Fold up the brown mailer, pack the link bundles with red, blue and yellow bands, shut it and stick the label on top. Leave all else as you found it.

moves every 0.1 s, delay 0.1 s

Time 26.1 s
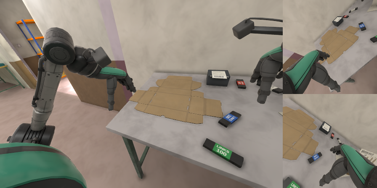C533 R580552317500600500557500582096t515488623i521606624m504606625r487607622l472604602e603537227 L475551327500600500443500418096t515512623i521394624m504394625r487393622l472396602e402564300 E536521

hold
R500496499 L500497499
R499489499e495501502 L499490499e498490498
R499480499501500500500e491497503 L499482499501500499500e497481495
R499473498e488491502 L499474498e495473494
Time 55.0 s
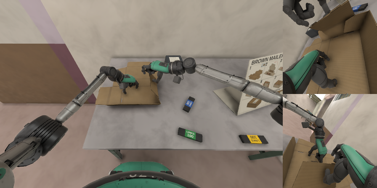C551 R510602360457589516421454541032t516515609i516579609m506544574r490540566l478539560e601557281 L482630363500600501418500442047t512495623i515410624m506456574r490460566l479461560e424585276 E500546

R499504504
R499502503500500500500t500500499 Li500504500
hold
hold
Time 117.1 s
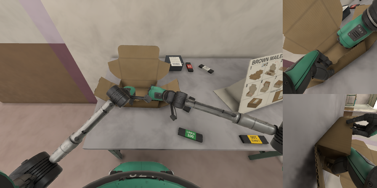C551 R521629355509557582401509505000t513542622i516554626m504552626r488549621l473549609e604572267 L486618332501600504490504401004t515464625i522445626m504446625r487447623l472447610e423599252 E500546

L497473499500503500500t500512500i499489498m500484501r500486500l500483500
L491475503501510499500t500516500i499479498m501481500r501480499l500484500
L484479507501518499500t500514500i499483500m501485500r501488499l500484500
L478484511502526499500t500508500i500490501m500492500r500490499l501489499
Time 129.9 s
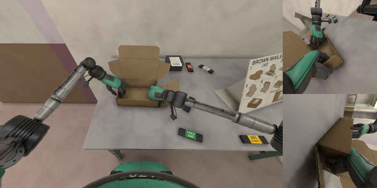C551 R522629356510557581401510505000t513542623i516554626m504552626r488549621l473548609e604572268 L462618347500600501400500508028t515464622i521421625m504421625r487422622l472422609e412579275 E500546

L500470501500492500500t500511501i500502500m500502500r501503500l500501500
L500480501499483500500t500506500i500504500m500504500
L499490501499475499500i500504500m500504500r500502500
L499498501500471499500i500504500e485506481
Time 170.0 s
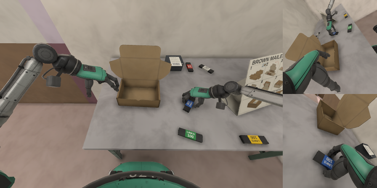C551 R573631335497600502418497558050t515515624i524579625m506579625r490540566l479539559e623546254 L458588323500600500406500466096t515512623i524394624m506393625r490460566l478461560e392575255 E500546

Rt500505500i500495500m500495500
Ri500495500m500495500
Ri500495500m500495500
Rt499505500i500495500m500495500
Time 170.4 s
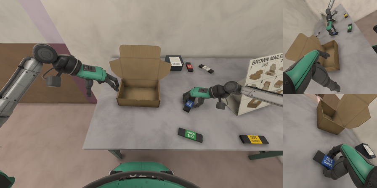C551 R573631335497600502418497558043t516516624i524574625m506574625r490540566l479539559e623546254 L458588323500600500406500466096t515512623i524394624m506393625r490460566l478461560e392575255 E500546

Ri500499500m500498500
Ri500501500m500501500
Rt500506500
hold
Rt500506500
Rt500507500
Rt499507500
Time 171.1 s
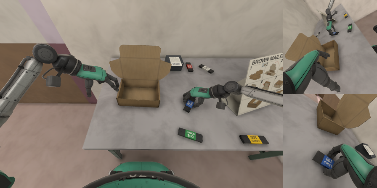C551 R573631335497600502418497558039t516520625i524573626m506573625r490540566l479539559e623546254 L458588323500600500406500466096t515512623i524394624m506393625r490460566l478461560e392575255 E500546

Rt499507499
Rt500508499
Rt500504499i500499500m500499500
Rt501513497i499494499m500495499r500500499l500500499
Rt502524493i499488498m500489497r500500497l500500498
Rt503535487i498483495m500484494l501500497
R499499500r500500497
R499488500t503534487r500500497l501501497
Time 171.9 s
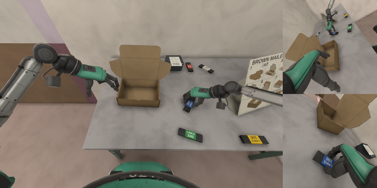C551 R573631335497600502418497557031t515525624i524571625m507571625r490540563l479539557e623546254 L457588323500600500406500466096t515512623i524394624m506393625r490460566l478461560e392575255 E500546

R498474500r500500497
R494457499500499500500r500500497l500500498
R487446496500497500500r500501497l500500498
R477441494500495499500
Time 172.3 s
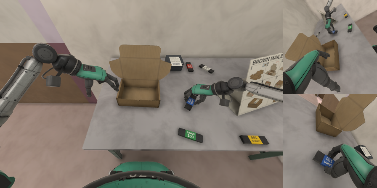C551 R571620335497600502418497557031t515525624i523571625m507571625r490540559l479540554e624541250 L457588323500600500406500466096t515512623i524394624m506393625r490460566l478461560e392575255 E500546

R468443491500492499500
R460448487499490499500m499485494r499501498l500501499
R455453483499489499500e497491511
R449460478499487499500e495492516
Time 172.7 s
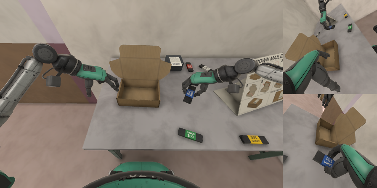C551 R560600331498600501413498549031t515526624i523571625m507571625r490541557l479540552e625538251 L457588323500600500406500466096t515512623i524394624m506393625r490460566l478461560e392575255 E500546

R452469477499487498500t504533487r500502499l500501499
R469482485499492499500
R489493495
hold
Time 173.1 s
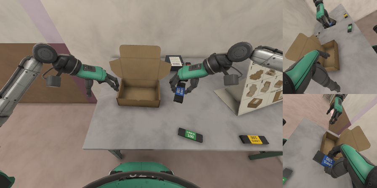C551 R543588324501600500406500534031t515526624i523571625m507571625r490543556l478542551e623536257 L458588323500600500406500466096t515512623i524394624m506393625r490460566l478461560e392575255 E500546

hold
hold
hold
hold
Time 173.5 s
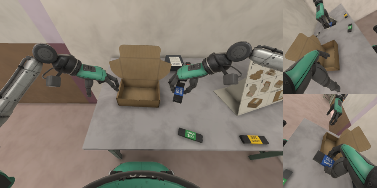C551 R542588324500600500406500534031t515526624i523571625m507571625r490543556l478542551e622536257 L457588323500600500406500466096t515512623i524394624m506393625r490460566l478461560e392575255 E500546

hold
R485509513500496501500
R470518527500491501500
R460524534500489501500
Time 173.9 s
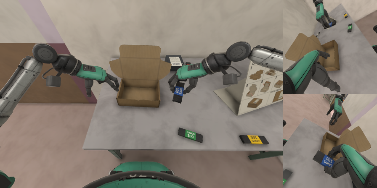C551 R541589326499600500406499533031t515526624i523571625m507571625r490543556l478542551e621537260 L457588323500600500406500466096t515512623i524394624m506393625r490460566l478461560e392575255 E500546

R460524536501489501500
R462525534501490501500e463515541
R464525532501490502500e461514537
R468527528501491502500
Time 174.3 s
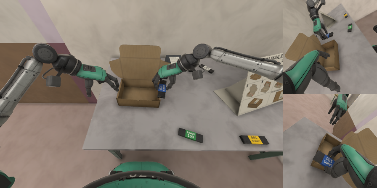C551 R524601341498600499401498517031t515526624i523571625m507571625r490543556l478542551e604545282 L458588323500600500406500466096t515512623i524394624m506393625r490460566l478461560e392575255 E500546

R472530524501492501500
R480533517501495501500
R487536510501497501500
R495536504
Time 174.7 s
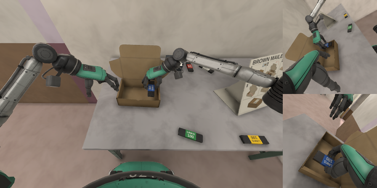C552 R514614349496600499400496507031t515526624i523571625m507571625r490543556l478542551e591552289 L458588323500600500406500466096t515512623i524394624m506393625r490460566l478461560e392575255 E500546

R498533501e489514501
R500529500e492511500
R500524500501500500500e493509500
R500514499
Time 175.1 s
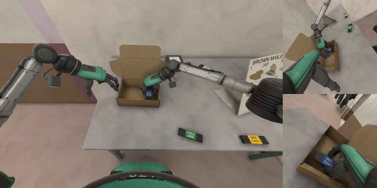C551 R513628351496600500400496506031t515526624i523571625m507571625r490543556l478542551e587558289 L457588323500600500406500466096t515512623i524394624m506393625r490460566l478461560e392575255 E500546

R500504500
hold
hold
hold
hold
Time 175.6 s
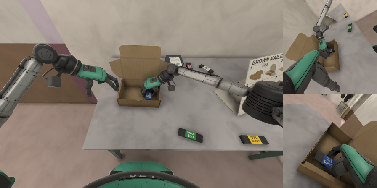C551 R513631351496600500400496506031t515526624i523571625m507571625r490543556l478542551e587559289 L458588323500600500406500466096t515512623i524394624m506393625r490460566l478461560e392575255 E500546

R500498500t503527491i499487497m499487496
Rt501511498i500495499m499495499
R500497500t500499500i500501500m500501500
R500495499t500499500i500501500
R500489499t500499500i500502500m501502500
R501481499t500499500i500502500m500502500
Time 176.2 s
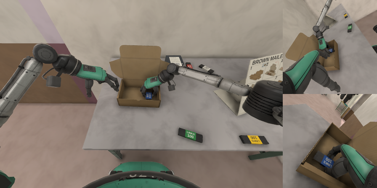C551 R513629350496600500400496506035t515523624i524573625m506573625r490543556l478542551e587558289 L458588323500600500406500466096t515512623i524394624m506393625r490460566l478461560e392575255 E500546

R500470500t500495500i500505500m500505500r500499501l500500501
R501461500t500492500i500506500m500506500r500497503l501498503
R503457497i500503500m500503500r500498506l501498505
R507456494500502499500r500499506l500499503e517477497
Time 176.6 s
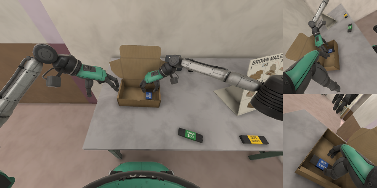C551 R513614350496600500400496506048t515516624i524579625m507579625r490541559l479540554e592552289 L458588323500600500406500466096t515512623i524394624m506393625r490460566l478461560e392575255 E500546

R515461486500504499500r500500503l500500502e525477490
R523467479499506499500r500500502l500500502
R531473472499508499500r500500502
R535477468499510499500r500500502
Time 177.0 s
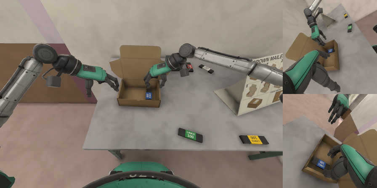C551 R522600343498600501401498514048t515515624i524578625m507578625r490541564l478540557e604544282 L457588323500600500406500466096t515512623i524394624m506393625r490460566l478461560e392575255 E500546

R537478466499511499500r500500502l500500502
R537478466499510499500r500500502
R537478467499510499500l501500501
R535480469499510499500l501500501
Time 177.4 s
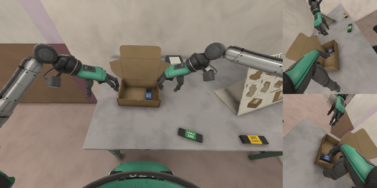C551 R536591329499600501404499529048t515515624i524578625m507578625r490540566l478540559e619539264 L457588323500600500406500466096t515512623i524394624m506393625r490460566l478461560e392575255 E500546

R523488479499506499500
hold
hold
hold
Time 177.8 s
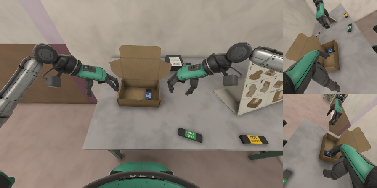C551 R542588324500600501406499534048t515515624i524578625m507578625r490541566l479540559e623537257 L457588323500600500406500466096t515512623i524394624m506393625r490460566l478461560e392575255 E500546

hold
hold
hold
R500499500
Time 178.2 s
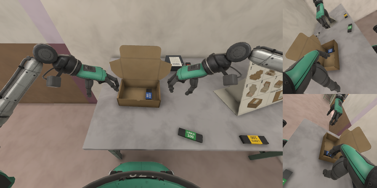C551 R542588324500600500406500534048t515515624i524578625m507578625r490541566l479540559e623537257 L457588323500600500406500466096t515512623i524394624m506393625r490460566l478461560e392575255 E500546

hold
hold
hold
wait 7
R522507490502509498500t500497500i500503500m500503500
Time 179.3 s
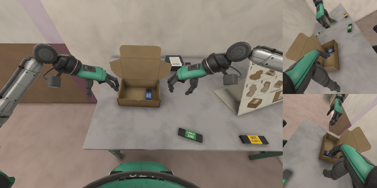C551 R542588324500600500406500534048t515515624i524578625m507578625r490541566l479540559e623537257 L457588323500600500406500466096t515512623i524394624m506393625r490460566l478461560e392575255 E500546

R545513480504518497500t500491500i500509500m500509500
R558517474505523496500
R557516473505522496500
R555517474504522496500e504487434
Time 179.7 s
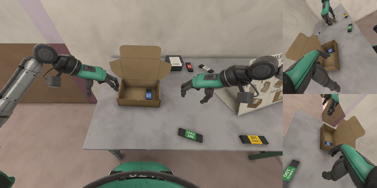C551 R560593316505600505417501555064t515507625i524587625m507586625r490541566l479540559e628534240 L457588323500600500406500466096t515512623i524394624m506393625r490460566l478461560e392575255 E500546

R554517476504522496500e498489436
R555517477505522496500
R556517476505522496500
R556517475504523496500
